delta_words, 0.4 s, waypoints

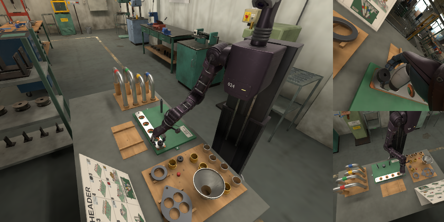R -39 695 621, 1 100 0, -96 1 -26, 37, tips 10 13 104, 20 63 105, 5 63 106, -8 33 55, -18 33 50. Base. Camera 741, 0 60 80, 100 -1 0

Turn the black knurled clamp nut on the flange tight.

R right 14 up 1 away 8 ccw 3 close 3t503502500i501500501m500500500r500500500l500500500 B500500500
